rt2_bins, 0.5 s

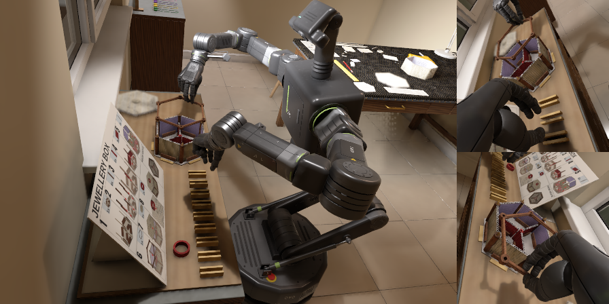R 444 -208 137, 4 8 -100, 50 86 9, 1, tips 15 37 124, 24 54 125, 6 53 125, -10 43 56, -22 42 51. L 418 174 138, 0 0 -100, -26 96 0, 20, tips 15 -29 125, 24 -64 125, 6 -64 125, -10 -40 66, -21 -39 59. Base. Camera 585 923 775, -22 -76 -61, -98 17 14

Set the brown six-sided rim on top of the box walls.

0 132 173 128 132 127 127 255 128 128 128 128 128 128 128 128 128 128 128 128 128 128 128 128 128 128 128 128 128 202 128 128 128 128 128 128 128 128 128 128 128 128 128 128 128 128 128 128
